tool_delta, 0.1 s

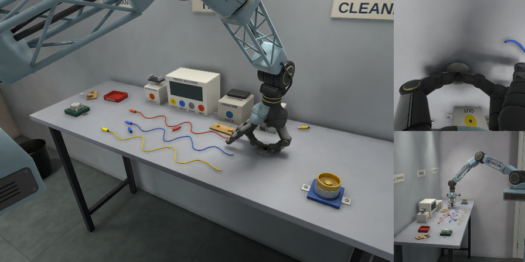R 206 566 803, -5 100 3, -89 -5 46, 13, tips 0 -22 158, 30 121 160, 0 14 159, -30 121 160. Camera 578, -3 52 86, 100 5 0

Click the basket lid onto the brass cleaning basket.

R500500500500500500487t500505498i500492506m500493497r500492506
